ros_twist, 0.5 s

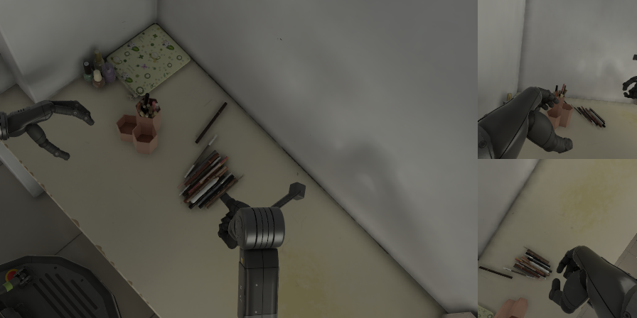R 542 -155 926, 12 78 -62, 2 -63 -78, 4, tips 18 33 106, 18 60 108, 6 43 74, -10 40 66, -21 40 59. L 416 177 885, 37 -76 -53, -91 -19 -36, 76, tips 15 -2 125, 21 -92 126, 4 -92 125, -12 -93 122, -27 -94 107. Camera 258 -246 1956, 34 13 -93, 70 -69 16

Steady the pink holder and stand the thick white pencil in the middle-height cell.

right_twist: {linear: {x: -0.006, y: 0.015, z: -0.033}, angular: {x: 0.14, y: 0.36, z: -0.62}}
right_gripper: {position: 0.004}
right_thumb: {thumb_x: 0.000, thumb_y: 0.000, thumb_z: 0.000}
right_index: {index_x: 0.000, index_y: 0.000, index_z: 0.000}
right_middle: {middle_x: 0.000, middle_y: 0.000, middle_z: 0.000}
right_ring: {ring_x: 0.000, ring_y: 0.000, ring_z: 0.000}
right_little: {little_x: 0.000, little_y: 0.000, little_z: 0.000}
left_twist: {linear: {x: 0.031, y: -0.007, z: -0.054}, angular: {x: -0.12, y: 0.06, z: 0.38}}
left_gripper: {position: 0.075}
left_thumb: {thumb_x: 0.000, thumb_y: 0.000, thumb_z: 0.000}
left_index: {index_x: 0.000, index_y: 0.000, index_z: 0.000}
left_middle: {middle_x: 0.000, middle_y: 0.000, middle_z: 0.000}
left_ring: {ring_x: 0.000, ring_y: 0.000, ring_z: 0.000}
left_little: {little_x: 0.000, little_y: 0.000, little_z: 0.000}
